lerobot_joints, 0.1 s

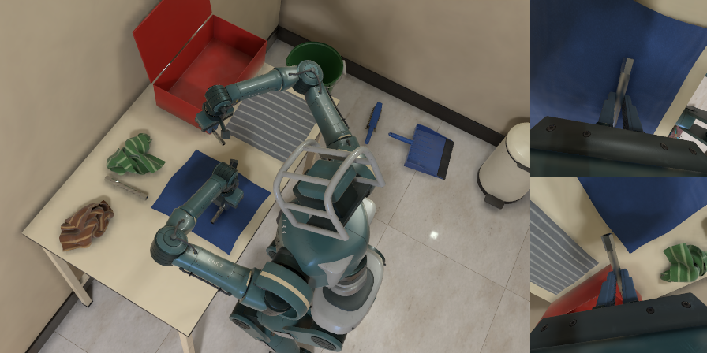R joints 108 35 -89 94 -85 99 -98, 498 -163 170, 16 -8 -98, 40 92 -1, 11. L joints 104 12 -105 108 -81 74 2, 359 -15 22, 1 0 -100, -100 0 -1, 14. Torso joints 262. Base. Camera -59 686 1758, 18 -44 -88, -86 -50 7
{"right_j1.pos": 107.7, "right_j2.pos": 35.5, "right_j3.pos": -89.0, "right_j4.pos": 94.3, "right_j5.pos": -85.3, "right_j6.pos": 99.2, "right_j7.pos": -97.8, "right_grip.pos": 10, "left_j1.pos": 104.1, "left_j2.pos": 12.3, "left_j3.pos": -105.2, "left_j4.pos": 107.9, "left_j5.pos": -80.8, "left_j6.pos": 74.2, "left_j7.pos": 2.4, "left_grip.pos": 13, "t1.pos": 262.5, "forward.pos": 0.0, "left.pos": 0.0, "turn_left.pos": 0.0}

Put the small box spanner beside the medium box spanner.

{"right_j1.pos": 107.6, "right_j2.pos": 35.5, "right_j3.pos": -89.0, "right_j4.pos": 94.4, "right_j5.pos": -85.3, "right_j6.pos": 99.2, "right_j7.pos": -97.9, "right_grip.pos": 0, "left_j1.pos": 103.9, "left_j2.pos": 12.3, "left_j3.pos": -105.4, "left_j4.pos": 107.9, "left_j5.pos": -81.1, "left_j6.pos": 74.0, "left_j7.pos": 2.4, "left_grip.pos": 0, "t1.pos": 262.5, "forward.pos": -0.2, "left.pos": 0.0, "turn_left.pos": 0.0}
